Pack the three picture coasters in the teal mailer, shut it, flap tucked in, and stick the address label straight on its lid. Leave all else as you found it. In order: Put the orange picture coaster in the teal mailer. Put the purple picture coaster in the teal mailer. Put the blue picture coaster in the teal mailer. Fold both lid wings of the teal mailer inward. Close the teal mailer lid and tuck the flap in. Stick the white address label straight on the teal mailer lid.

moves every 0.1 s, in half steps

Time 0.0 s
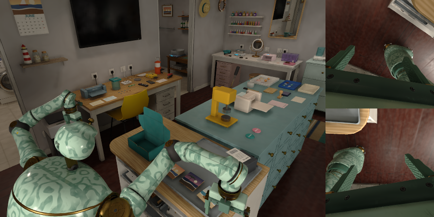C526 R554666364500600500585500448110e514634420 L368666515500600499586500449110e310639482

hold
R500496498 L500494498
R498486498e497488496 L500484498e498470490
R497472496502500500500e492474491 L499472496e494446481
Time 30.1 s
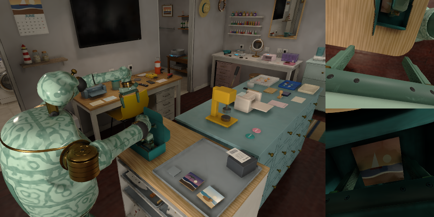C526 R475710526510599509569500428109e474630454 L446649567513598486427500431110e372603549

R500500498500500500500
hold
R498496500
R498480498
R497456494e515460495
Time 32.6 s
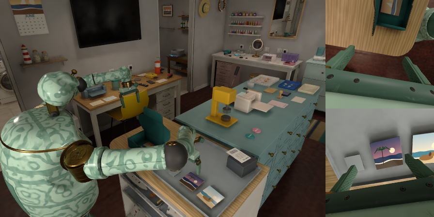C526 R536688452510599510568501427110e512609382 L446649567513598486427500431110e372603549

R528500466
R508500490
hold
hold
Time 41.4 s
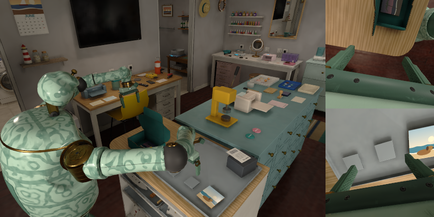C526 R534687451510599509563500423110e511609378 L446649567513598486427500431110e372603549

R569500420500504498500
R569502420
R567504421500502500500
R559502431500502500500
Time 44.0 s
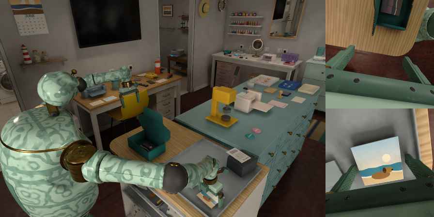C526 R557709424511599509560500420110e510621370 L446649567513598486427500431110e372603549

hold
hold
R498498498500500500494
hold
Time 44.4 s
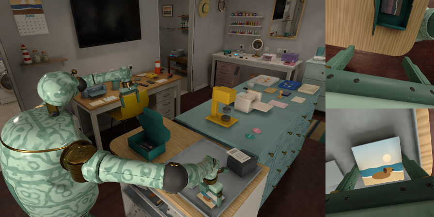C526 R557709424511599509561500421094e510621370 L446649567513598486427500431110e372603549

R500498500
R500496500
R500480500
R498458500
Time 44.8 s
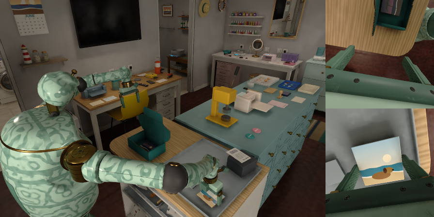C526 R557706424511599509561500421094e510620369 L446649567513598486427500431110e372603549

R496428503
R490410510
R473416529
R456434551e500462512
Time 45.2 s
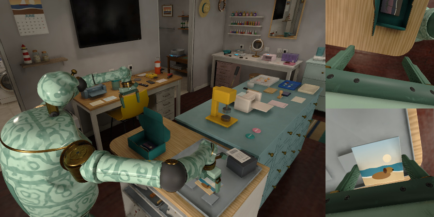C526 R553689428511599509561500421094e509614365 L446649567513598486427500431110e372603549

R443462567498498500500
R435486577
R431500580500496500500
R431500580
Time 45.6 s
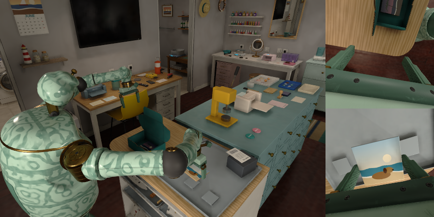C526 R541686443511599508562499422094e511609374 L446649567513598486427500431110e372603549

R433500579
R431500580500496502500
R431500580e499484573
R431502580
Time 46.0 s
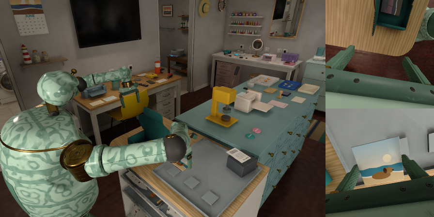C526 R525686462511599508564499423094e511607389 L446649567513598486427500431110e372603549

R433500579502498500500
R433502577502496500500
R433500579
R433500579502498500500
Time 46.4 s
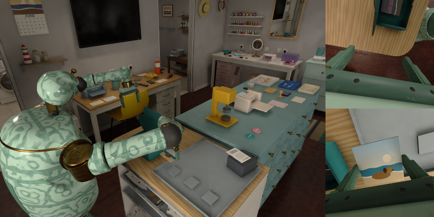C526 R510687480511599509565499424094e509605406 L446649567513598486427500431110e372603549

R431500580502496500500
R433500577
R433500577500498500500e462502582
R433500577500496502500e456500581
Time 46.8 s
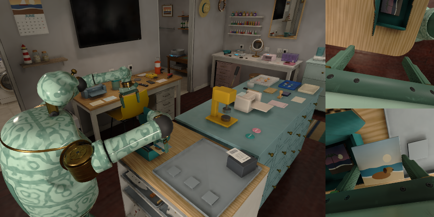C526 R497688495511599509566499425094e502606424 L446649567513598486427500431110e372603549

R433500579e451506578
R433498579502498500500e448514572
R433500577502498500500e444522571
R434500575502496500500e439520566
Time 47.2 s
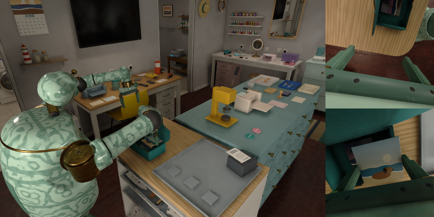C526 R481688515510599509568500427094e490609441 L446649567513598486427500431110e372603549

R441500568
R451500556
R473500531
R494498509
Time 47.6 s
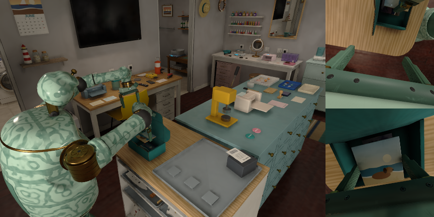C526 R472688525510599509569500427094e479613451 L445649567513598486427500431110e372603549

hold
hold
hold
hold
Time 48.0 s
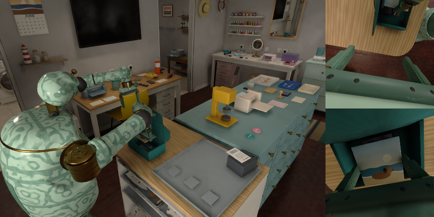C526 R473688524510599509569500427094e479613451 L446649567513598486427500431110e372603549

R505522503
R509546506
R507562507
R507566507
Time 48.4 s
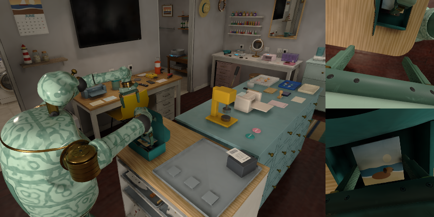C526 R474699526510599509569500427094e477620452 L446649567513598486427500431110e372603549

R503556504
R500540500
R500526498
R500518498
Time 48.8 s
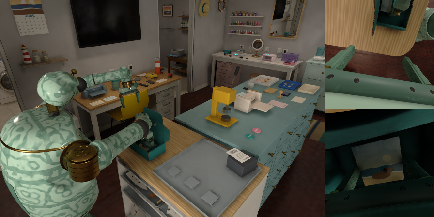C526 R475707526510599509569500427094e475627453 L446649567513598486427500431110e372603549

hold
hold
hold
R500502500500498498516
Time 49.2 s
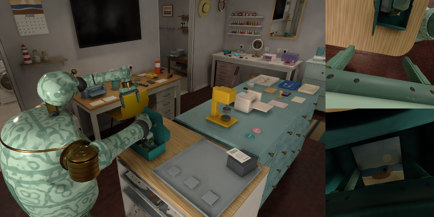C526 R475707526510599510569500427094e475628453 L446649567513598486427500431110e372603549

hold
R498502498500500500500
hold
R500494498
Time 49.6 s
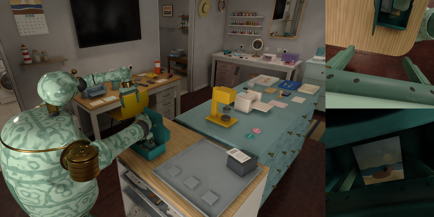C526 R474708526510599510569500428110e475628453 L446649567513598486427500431110e372603549

R500480498
R497460496
R496432489e521440490
R496410478500498500500
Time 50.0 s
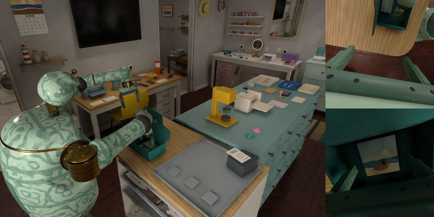C526 R474697525510599510569500428110e478620452 L446649567513598486427500431110e372603549

R503404469500490500500
R514410463498480500500
R523428461498470500500
R528444462500466500500
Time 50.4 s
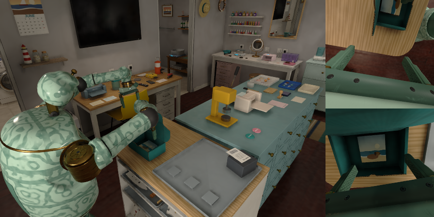C526 R477679517509599512581500441110e487607443 L446649567513598486427500431110e372603549

R530456464500464500500
R532462466500464500500
R533464468500464500500
R532464466500464500500
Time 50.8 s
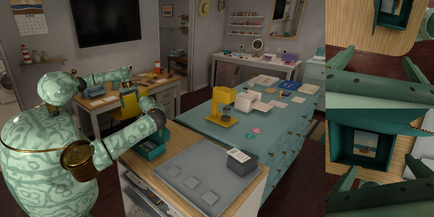C526 R483672511506599515592501462110e495604433 L446649567513598486427500431110e372603549

R530464466500464500500
R530466466500464500500
R529468468500464500500
R530470472500464500500
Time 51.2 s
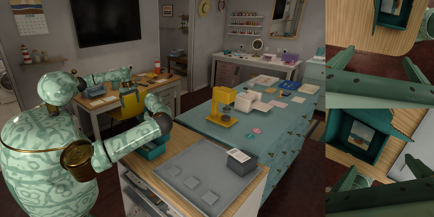C526 R491663503501599517600501492110e501603423 L446649567513598486427500431110e372603549

R529474481500466500500
R528478489500466500500
R528484497500464500500
R529488503500464500500 L502500498
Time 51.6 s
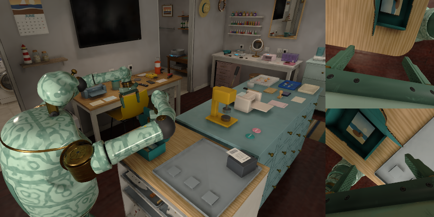C526 R498659501496598517598501520110e504605420 L446649567513598486427500431110e372603549

R526494508502466500500 L511508494
R524496512502466500500 L523516490
R526498518502464500500 L532522488
R526502522502464500500 L536526485
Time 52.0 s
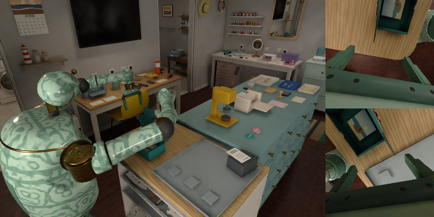C526 R503659504491598516589501545110e503608423 L451653565512598486427499431110e377605548

R527504524502464498500 L538528485
R523504526502466498500 L538528483
R520502523502470500500 L534524486
R517504517502476500500 L526518489
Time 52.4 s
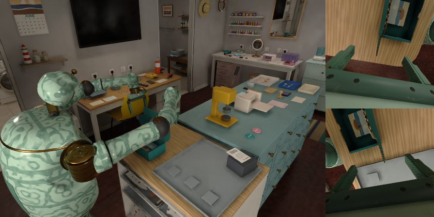C526 R509660509487598514575501566110e498612431 L459659562512598486427499431110e384608545

R510502510500486498500 L515510493
hold
hold
hold
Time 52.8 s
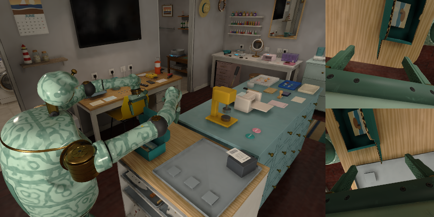C526 R510660510487598513572500569110e496613434 L460660562513598486427500431110e386609545

R500498500502500500500 L500498498
hold
hold
L498496498
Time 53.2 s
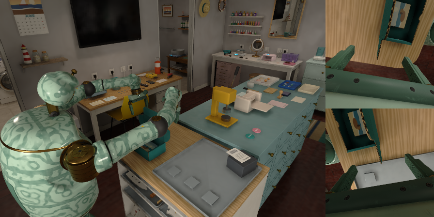C526 R510660511487598514572500569110e496613434 L460660562513598486427500431110e386609545

hold
hold
L500500498500498500500
hold
R498504498500500500460 L498504498500500500460
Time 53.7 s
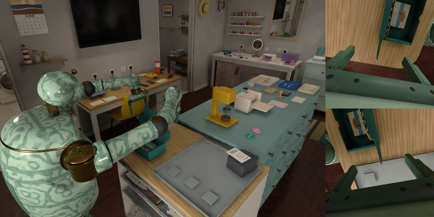C526 R510660511487598514572500569110e496613434 L460660562513598486428500431110e386609545

R496514501500500500460 L498514500500500500460
R495526505500500500460 L498524500500500500460
R495532507500500500460 L498532498500500500460
R495530505500500500469 L498532498
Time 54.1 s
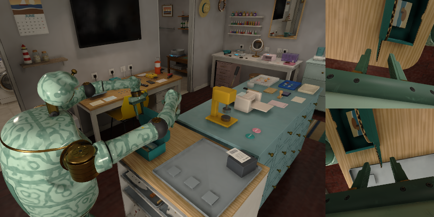C526 R509665512487598514572500569032e496615435 L460665562512598486428500431030e386611545

R494526503 L498526498
R494518503 L498518498
Re499496504
hold
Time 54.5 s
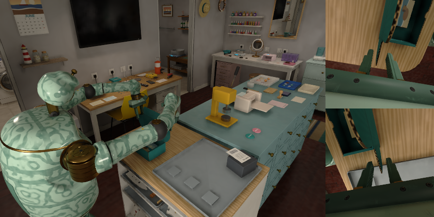C526 R508669512487598514572500569030e496617435 L460669562512598486428500431030e385614546

hold
hold
hold
R500498498500500500470 L498498500500500498470
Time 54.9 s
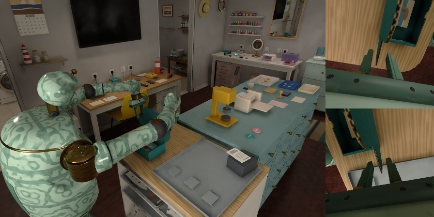C526 R508669512487598514572500569030e496617435 L460669562513598486428500431024e385614546

hold
L498500498500500500500
L500500498
R498498498500502500500 L500500498500498500500
